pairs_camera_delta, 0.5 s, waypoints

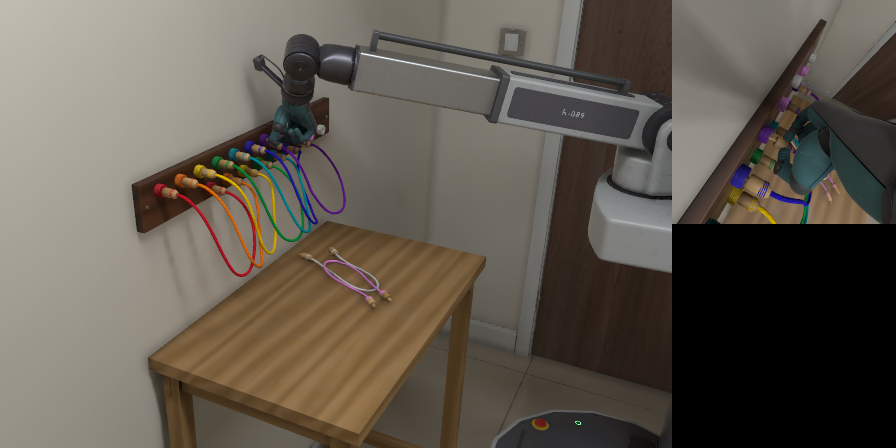R -129 -161 1495, -47 85 23, 38 -4 92, 0, tips 15 37 105, 19 59 104, 7 33 70, -8 29 64, -17 31 56. Base. Camera 784, 1 -91 -42

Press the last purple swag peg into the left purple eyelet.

position x=-7 y=-4 z=+3 rotation rx=-0.1 ry=+0.2 rz=-0.4 thumb thumb_x=+6 thumb_y=+29 thumb_z=-27 index index_x=+8 index_y=-28 index_z=-29 middle middle_x=+0 middle_y=+0 middle_z=+1 ring ring_x=+0 ring_y=+0 ring_z=-1 little little_x=+0 little_y=+0 little_z=+1 | base forward=+0 left=+0 turn_left=+0.0
